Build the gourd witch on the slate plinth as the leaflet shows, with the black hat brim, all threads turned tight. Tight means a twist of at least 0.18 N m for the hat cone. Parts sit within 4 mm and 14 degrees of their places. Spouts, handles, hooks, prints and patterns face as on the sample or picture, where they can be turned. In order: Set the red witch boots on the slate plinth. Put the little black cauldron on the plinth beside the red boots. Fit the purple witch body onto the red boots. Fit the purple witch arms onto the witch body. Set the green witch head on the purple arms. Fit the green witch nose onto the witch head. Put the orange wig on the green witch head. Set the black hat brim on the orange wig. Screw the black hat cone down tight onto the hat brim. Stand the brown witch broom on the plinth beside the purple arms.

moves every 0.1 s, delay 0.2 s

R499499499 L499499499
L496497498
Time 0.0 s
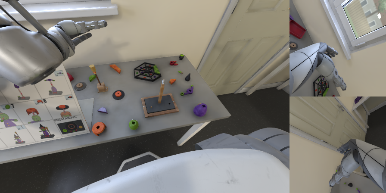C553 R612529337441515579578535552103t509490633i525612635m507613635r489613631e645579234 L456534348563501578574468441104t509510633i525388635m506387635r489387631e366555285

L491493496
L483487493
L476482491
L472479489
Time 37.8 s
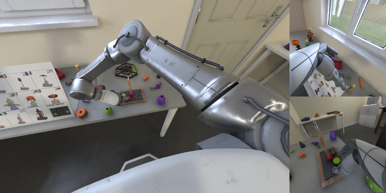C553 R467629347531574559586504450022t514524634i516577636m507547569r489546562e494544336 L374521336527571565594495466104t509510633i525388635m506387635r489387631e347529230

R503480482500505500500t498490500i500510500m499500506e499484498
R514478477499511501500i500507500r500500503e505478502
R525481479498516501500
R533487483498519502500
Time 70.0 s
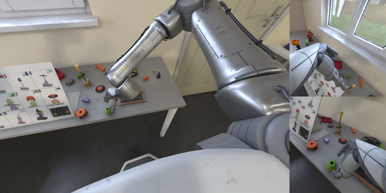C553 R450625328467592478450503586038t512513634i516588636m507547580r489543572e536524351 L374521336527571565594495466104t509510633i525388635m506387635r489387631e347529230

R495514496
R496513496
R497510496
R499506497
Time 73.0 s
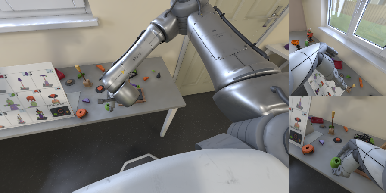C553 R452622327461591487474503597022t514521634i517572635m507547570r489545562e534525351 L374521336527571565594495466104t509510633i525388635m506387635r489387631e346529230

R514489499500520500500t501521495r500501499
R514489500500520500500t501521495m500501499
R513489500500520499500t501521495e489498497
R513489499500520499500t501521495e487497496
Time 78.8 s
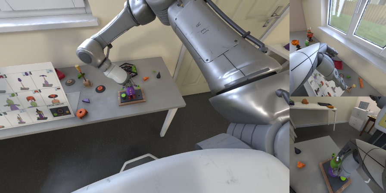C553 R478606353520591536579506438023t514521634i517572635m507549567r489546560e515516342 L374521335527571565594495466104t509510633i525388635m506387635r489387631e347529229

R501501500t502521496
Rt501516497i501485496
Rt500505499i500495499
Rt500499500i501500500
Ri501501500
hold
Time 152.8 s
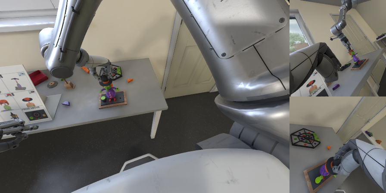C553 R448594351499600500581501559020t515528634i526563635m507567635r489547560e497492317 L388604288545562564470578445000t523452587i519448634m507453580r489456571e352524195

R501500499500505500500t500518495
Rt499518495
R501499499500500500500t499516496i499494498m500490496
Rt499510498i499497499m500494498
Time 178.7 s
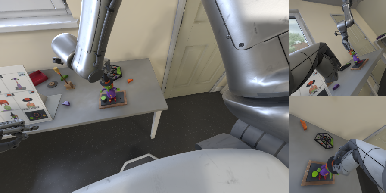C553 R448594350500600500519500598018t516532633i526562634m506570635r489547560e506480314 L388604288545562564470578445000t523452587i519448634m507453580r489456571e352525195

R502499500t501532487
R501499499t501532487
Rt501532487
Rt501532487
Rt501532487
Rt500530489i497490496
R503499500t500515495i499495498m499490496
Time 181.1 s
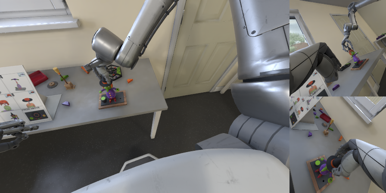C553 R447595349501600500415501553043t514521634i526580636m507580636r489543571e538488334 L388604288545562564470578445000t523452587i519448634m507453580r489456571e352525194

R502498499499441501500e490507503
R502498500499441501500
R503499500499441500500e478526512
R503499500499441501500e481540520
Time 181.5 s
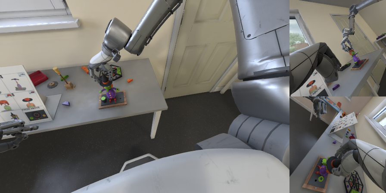C553 R448594348500600501404500473042t514521634i526580636m507580636r489543571e537491337 L388604288545562564470578445000t523452587i519448634m507453580r489456571e352525195

R504500501499441500500e478549522
R504500502499441499500e466546514
R502499501500442499500e453535502
R500498499500441499500e450535497
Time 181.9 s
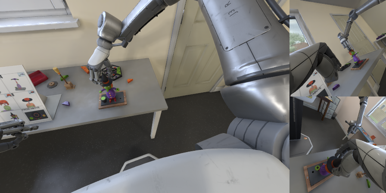C553 R449595349499600500455500411042t514521634i526580636m507580636r489543571e529507343 L388604288545562564470578445000t523452587i519448634m507453580r489456571e352525194

R500498499500441499500
R501500501500441499500
R501499501500442499500
R500498499500442499500
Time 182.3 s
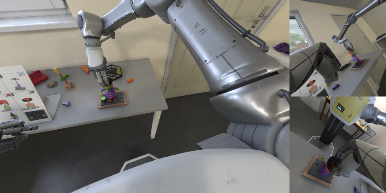C553 R449594349499600500525500403042t514521634i526580636m507580636r489543571e516515342 L388604288545562564470578445000t523452587i519448634m507453580r489456571e352524195

R500498499500441499500e466493476
R499498499501441499500
R499498499501441500500
R499498499501441500500
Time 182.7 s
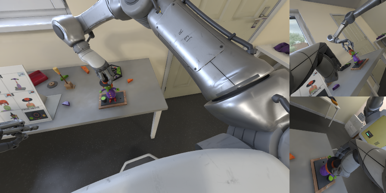C553 R449595350500600499592500462042t514521634i526580636m507580636r489543571e499514333 L388604288545562564470578445000t523452587i519448634m507453580r489456571e352525195

R500499499500441500500e498471484
R499498499501441500500
R499498498501448500500
R499497498500460500500
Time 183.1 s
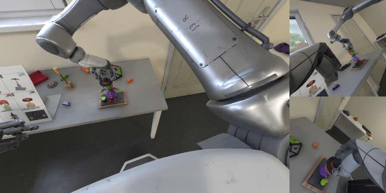C553 R449595350500600499591500542042t514521634i526580636m507580636r489543571e499502327 L388604288545562564470578445000t523452587i519448634m507453580r489456571e352525195

R500493499500475500500
R501485500500489500500
R501474499
R501464499
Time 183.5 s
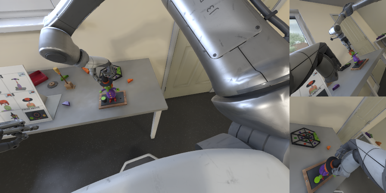C553 R448592350500600499567500574042t514521634i526580636m507580636r489543571e504496326 L388604288545562564470578445000t523452587i519448634m507453580r489456571e352525195

R501464499
R502471499e505487492
R501483499
hold
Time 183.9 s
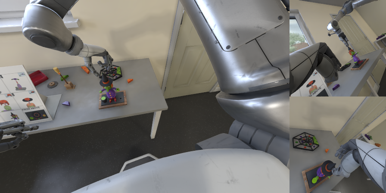C553 R448579350500600499567500574042t514521634i526580636m507580636r489543571e507489323 L388604288545562564470578445000t523452587i519448634m507453580r489456571e352525195

hold
hold
hold
Rt500499500i500502500m500498499
Rt499492501i498511502m499486492
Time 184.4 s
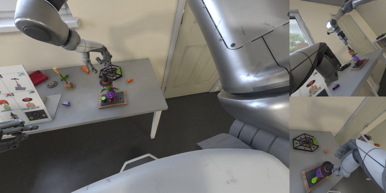C553 R448577350500600499567500574042t514521634i526580636m507580635r489543571e508488322 L388604288545562564470578445000t523452587i519448634m507453580r489456571e352524195

Rt497481501i495522501m498473475
Rt496474499i494526499m500471456
Rt497477498i494520497m502482460
Ri495510498m501494477
Rm500498492
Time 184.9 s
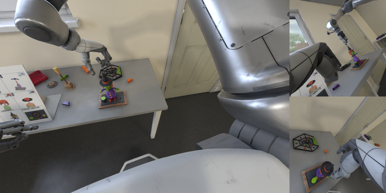C553 R448577350500600499567500574058t511503635i521603637m506552607r489543571e508488322 L388604288545562564470578445000t523452587i519448634m507453580r489456571e352524195

Rm500501495
Rm500501496
Rm500501497
hold
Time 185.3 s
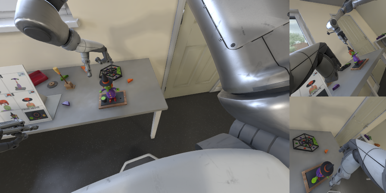C553 R448577350500600499567500574073t509490633i517612634m507546582r489543571e508488322 L388604288545562564470578445000t523452587i519448634m507453580r489456571e352524195

hold
R495500502502498502500t501505501i500492502
R487501504504495505500t501509501i499489502
R477502507506492508500t502511501i500487501
R470503510507490511500t502511500i500489500
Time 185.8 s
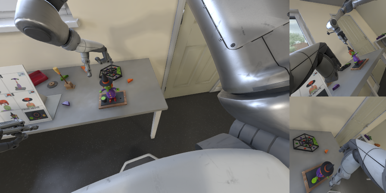C553 R447577350500600500566500575071t509491633i517610634m507547580r489543571e507488322 L388604288545562564470578445000t523452587i519448634m507453580r489456571e352524195

R465503512507488513500t502510500i500490500
R463504514508487514500t502510500i500491500
R462504514508487515500t502510500i500490500
R462504514507488515500t502511500i500490500
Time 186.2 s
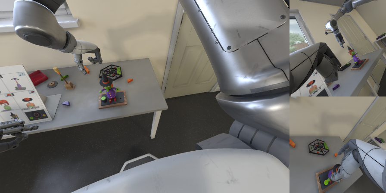C553 R435579355486599508556502583048t511505634i516594636m507547580r489543571e505490322 L388604288545562564470578445000t523452587i519448634m507453580r489456571e352524195

R462504514506488515500t502510500i500489500
R462505515506487516500t501508500i500495500
R462505515505487516500t501507500i500495499e493515506
R462505515504487516500t500505499i501490498m500500499r500500499
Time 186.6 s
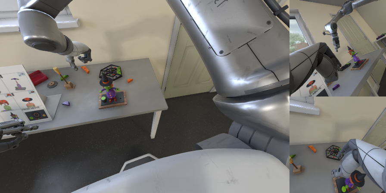C553 R416581362463592512538503592027t514520634i516579636m507547580r489543571e502495324 L388604288545562564470578445000t523452587i519448634m507453580r489456571e352524195

R462505515504487517500t500497500i500498500m500501500r500500501
R462505516503487517500t500499500
R462506516502487517500t500502500i500499500m500500501r500500501
R462508516501488517500t501516497i501485496m500500498r500500497
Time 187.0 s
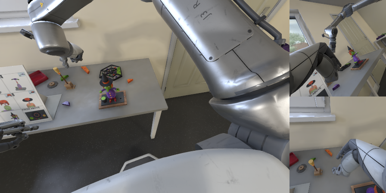C553 R399583368442581508520504598021t514523634i517574635m507547580r489543571e499504328 L388604288545562564470578445000t523452587i519448634m507453580r489456571e352525195

R465514514501489515500t500501500i499501500m500499500r500500499
R469519511501491512500t499498501i499506501m500500501
R478521506501495508500
R488519501r500500501
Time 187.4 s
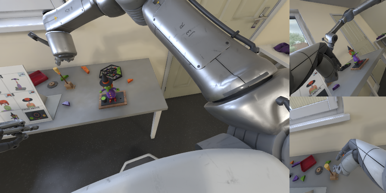C553 R385586373428569499504505600009t516532633i517567633m507547579r489543570e497514331 L388604288545562564470578445000t523452587i519448634m507453580r489456571e352525195

R496511499500500502500
hold
hold
hold
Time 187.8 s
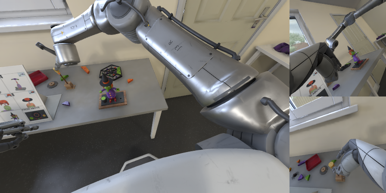C553 R378594375424564496499505600019t514526634i516576635m507547581r489543571e493525331 L388604288545562564470578445000t523452587i519448634m507453580r489456571e352525195

hold
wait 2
R502499498
hold
hold
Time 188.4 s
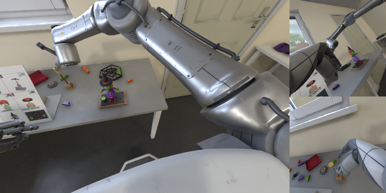C553 R378594375423564496499505600019t514526634i516576635m507547581r489543571e492525331 L388604288545562564470578445000t523452587i519448634m507453580r489456571e352525195

hold
R498502498
R494506498
R490510498
R490510499
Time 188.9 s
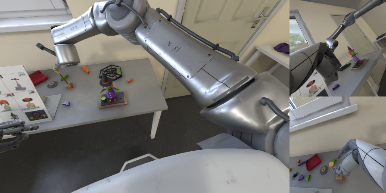C553 R376595375423564496499505600019t514526634i516576635m507547581r489543571e491526331 L388604288545562564470578445000t523452587i519448634m507453580r489456571e352525195

R491508498500500500500
R493506498
hold
R500500499
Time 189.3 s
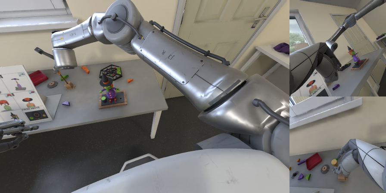C553 R372599375424565496499505600019t514526634i516576635m507547581r489543571e488532329 L388604288545562564470578445000t523452587i519448634m507453580r489456571e352525195

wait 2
Rt501503500i500499500
Rt501506500i500496500
hold
Rt501505500i500496500
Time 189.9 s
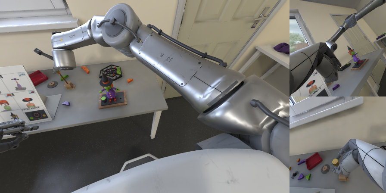C553 R371600374424564496499505600017t515527634i516575635m507547581r489543571e487534329 L388604288545562564470578445000t523452587i519448634m507453580r489456571e352525195

Rt501504500i500496500
Rt501504500i500496500
Rt501504500i500496500
Rt500504500i500495500
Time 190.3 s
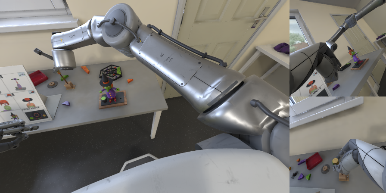C553 R371600374424564496499505600009t516533634i517571635m507547580r489543571e487534329 L388604288545562564470578445000t523452587i519448634m507453580r489456571e352525195

Rt500503499i500496499
Rt501510497i502489497m500500497r500500498
Rt502518494i503483494r500500497
Rt502519493i503482493m500500496r500500497
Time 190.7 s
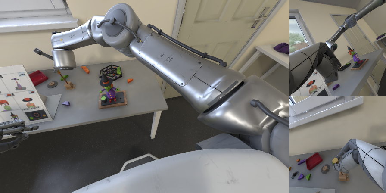C553 R371600374424564496499505600006t516535634i516568636m507547580r489543571e487534329 L388604288545562564470578445000t523452587i519448634m507453580r489456571e352525195

R502498499t502520493i503481493m500500497r500500497
R502490499t502520493m500500497r500500497
R503480499t502520493m500500497r500500497
R507469499t502520493m500500497r500500497
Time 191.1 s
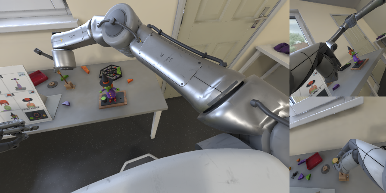C553 R371599375424564496499505600004t516537634i517567635m507547576r489543567e487533329 L388604288545562564470578445000t523452587i519448634m507453580r489456571e352525195

R513463501500499500500t502520493m500500497r500501497
R528465503500498500500t502520493m500500497r500501497
R542472507500497500500t502520493m500500497r500501497e536464515
R552479509500497500500t502520493m500500497r500501498
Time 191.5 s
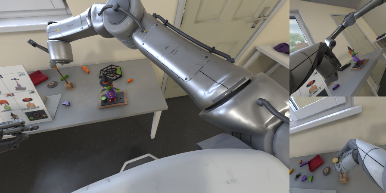C553 R374589375424564496499505600004t516537634i517567635m507547572r489544564e491526330 L389604288545562564470578445000t523452587i519448634m507453580r489456571e352525195

R556485509499496499500t502520493m500501497r500501499
R557488508499496499500t502520493r500502499
R557489509500496499500t502520493
R557488509500496500500t502520493e549481511
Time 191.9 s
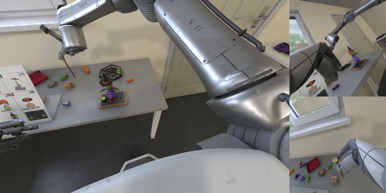C553 R394579379424565493495505600004t516537634i517567635m507548568r489545561e513508338 L388604288545562564470578445000t523452587i519448634m507453580r489456571e352524195

R557488509499496500500t502520493
R557489508499496499500t502520493
R557489506499496499500t502520493
R558489502500496499500t502520493e548484498
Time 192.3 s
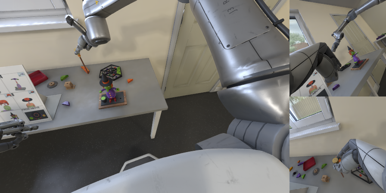C553 R417574383424564489490505599005t516537634i517567635m507548568r489547560e533501342 L388604288545562564470578445000t523452587i519448634m507453580r489456571e352525195

R557490497500496499500t502520493e547483494
R555491487500495499500t502520493e547484491
R552492477499495500500t502520493e548487490
R544495465499495500500t502520493
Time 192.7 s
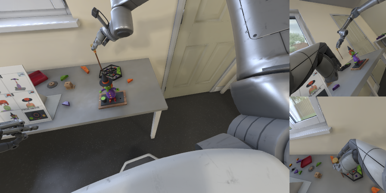C553 R439570383426565485485505599005t516537634i517567635m507548568r489547560e554494339 L388604288545562564470578445000t523452587i519448634m507453580r489456571e352525195

R536498456499495499500t502520493
R527501449499495499500t502520493
R521501447500496499500t502520493
R516504451500496499500t502520493e522506497
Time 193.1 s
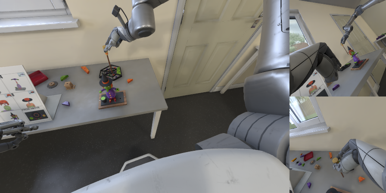C553 R455567369427565481479505598005t516537634i517567635m507548568r489547560e573494336 L388604288545562564470578445000t523452587i519448634m507453580r489456571e352525195

R513506460t502520493e514504498
R509508472499498500500t502520493
R506510483499498500500t502520493
R504508492t502520493
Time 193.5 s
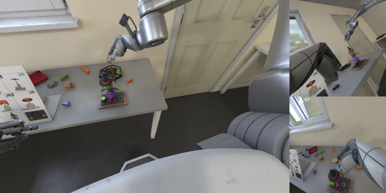C553 R461569351428566478475505597005t516537634i517567635m507548568r489547560e581497336 L388604288545562564470578445000t523452587i519448634m507453580r489456571e352525195

R503504496t502520493
Rt502520493
Rt502520493
Rt502520493
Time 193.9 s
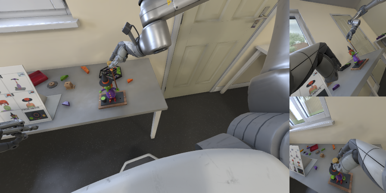C553 R462572348428566476474506596005t516537634i517567635m507548568r489547560e581498336 L388604288545562564470578445000t523452587i519448634m507453580r489456571e352525195

Rt502520493
R501500499t502520493
R501501496502500500500t502520493
R501502493504500500500t502520493
R501506494504500500500t502520493
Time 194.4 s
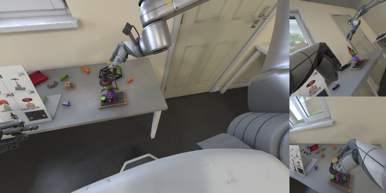C553 R462572348429566477474505596005t516537634i517567635m507548568r489547560e581499337 L388604288545562564470578445000t523452587i519448634m507453580r489456571e352525195

R501510497t502520493
R501513499t503520493
R501515500t503520493
R501521500t503520493
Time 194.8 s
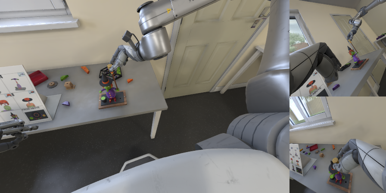C553 R462576347429567479474502596005t516537634i517567635m507548568r489547560e581503339 L388604288545562564470578445000t523452587i519448634m507453580r489456571e352525195

R501528500t503520493e494523513
R501532500t503520493e493525513
R502532500
R502526499
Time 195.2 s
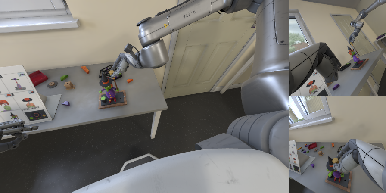C553 R462587347429567479474502596005t516537634i517567635m507548568r489547560e579512344 L388604288545562564470578445000t523452587i519448634m507453580r489456571e352525195

R502519499
R501513499
R501511499
R501510500
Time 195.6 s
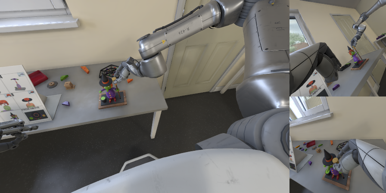C553 R462596347429567479474502596005t516537634i517567635m507548568r489547560e578520347 L388604288545562564470578445000t523452587i519448634m507453580r489456571e352524195

R502510500
R502506501499500500500
R502502501498500500500
R501500501
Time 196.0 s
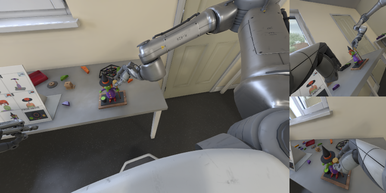C553 R462599347429567479474503596004t516537634i517567635m507548568r489547560e578524348 L388604288545562564470578445000t523452587i519448634m507453580r489456571e352524195

hold
R501500500
hold
Rt502515495i502486495
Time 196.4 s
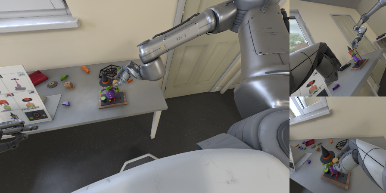C553 R462599348429567478474504596004t516537634i517567635m507548568r489547560e578523348 L388604288545562564470578445000t523452587i519448634m507453580r489456571e352525195

Rt501505499i501495499
Rt500499500i500501500
hold
Rt500499500
Ri500501500
Rt500498500i500503500
Rt499492500i500507500m500499504r500499503
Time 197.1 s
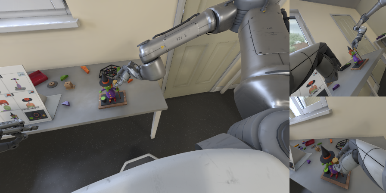C553 R462600348429567478474504596008t516534634i517569635m507548568r489547560e578523348 L388604288545562564470578445000t523452587i519448634m507453580r489456571e352524195

R502498500i499506500m500499506r500497506
R507494501i499503500m500500506r500497507
R514488503m500500507r500498507
R522481506m500500506e521480487
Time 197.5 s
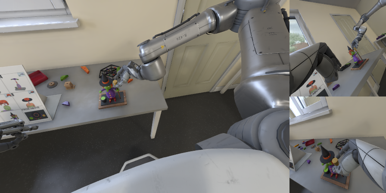C553 R463599348429567478474504596018t515527634i517575635m507548573r489544566e580523347 L388604288545562564470578445000t523452587i519448634m507453580r489456571e352524195

R528475508m500500502r500500503e527473481
R531473508m499500502e529471477
R530474508r500500501e527472475
R524479507e520477479
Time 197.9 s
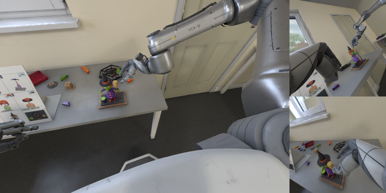C553 R471592350429567478474504596018t515526634i516575635m507547578r489543571e587516343 L388604288545562564470578445000t523452587i519448634m507453580r489456571e352525194

R517485505m500500501e512483485
R509492502e505491493
Re501496498
hold
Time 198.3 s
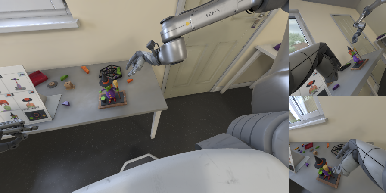C553 R480584353429566478474504596018t515526634i516575635m506547580r489543571e596507334 L388604288545562564470578445000t523452587i519448634m507453580r489456571e351525195

R501500500
hold
hold
hold
